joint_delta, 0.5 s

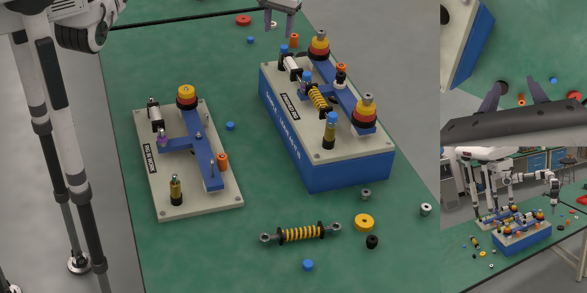R joints -40 96 85 90 83 95 99, 788 -49 925, 0 0 -100, -50 87 0, 54. Torso joints 587. Base. Camera -86 -1272 1837, 36 65 -67, 87 -49 -1

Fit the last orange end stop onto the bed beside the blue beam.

R546483527328528486630494 B500500500
